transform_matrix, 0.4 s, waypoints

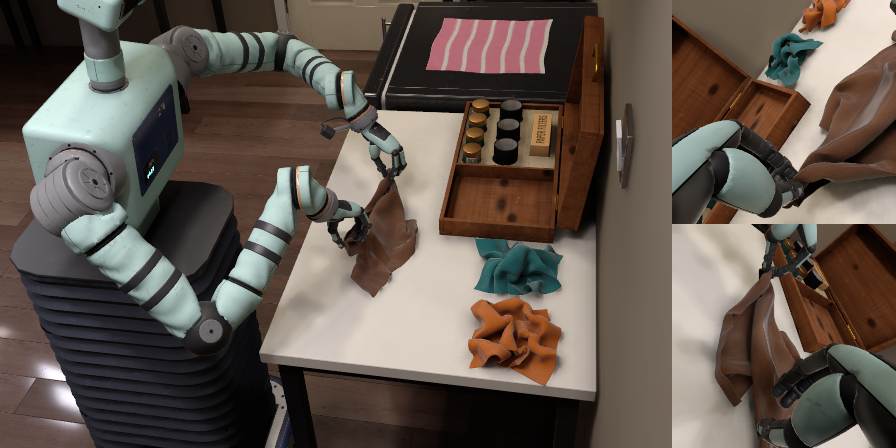R 437 26 61, 0 0 -100, 74 67 0, 21, tips 13 22 104, 18 56 105, 4 56 106. L 479 231 73, 0 0 -100, -97 26 0, 0, tips 13 -35 103, 16 -47 105, 4 -46 104. Base. Camera 770 -1158 1087, -22 75 -62, 97 21 -10
right matrix: -0.671 0.741 0.001 0.437 0.741 0.671 0.003 0.026 0.001 0.003 -1.000 0.061; gripper: 0.021; thumb: 0.013 0.022 0.104; index: 0.018 0.056 0.105; middle: 0.004 0.056 0.106
left matrix: -0.257 -0.966 -0.003 0.479 -0.966 0.257 0.002 0.231 -0.001 0.004 -1.000 0.073; gripper: 0.000; thumb: 0.013 -0.035 0.103; index: 0.016 -0.047 0.105; middle: 0.004 -0.046 0.104
base: 0.000 0.000 0.000

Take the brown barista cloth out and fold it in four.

right matrix: -0.306 0.952 0.003 0.417 0.952 0.306 0.001 0.053 0.000 0.003 -1.000 0.051; thumb: 0.013 0.023 0.104
left matrix: -0.257 -0.966 -0.003 0.479 -0.966 0.257 0.002 0.231 -0.001 0.003 -1.000 0.073; thumb: 0.017 -0.060 0.090; index: 0.017 -0.028 0.096; middle: 0.004 -0.039 0.101
